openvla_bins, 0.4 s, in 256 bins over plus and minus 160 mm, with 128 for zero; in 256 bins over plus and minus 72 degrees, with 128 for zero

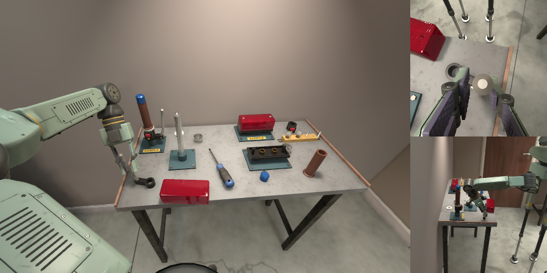R -256 106 567, 23 96 18, -95 27 -18, 25. Base. Camera 1344, 0 -76 -65

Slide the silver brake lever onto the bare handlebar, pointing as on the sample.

130 134 126 128 128 128 53 128 128 128
